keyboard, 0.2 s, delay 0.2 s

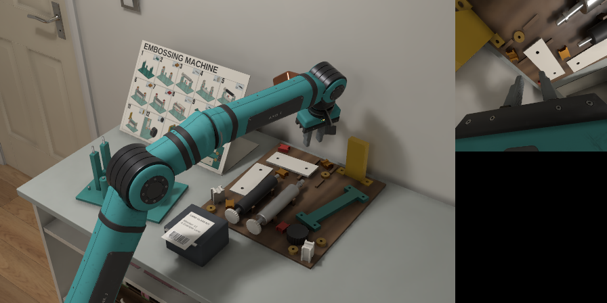R 208 1001 1456, -7 96 26, -90 5 -44, 31. Base. Camera 1117, -2 58 81, 100 3 0

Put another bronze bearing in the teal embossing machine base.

> d5 f17 w1 q2
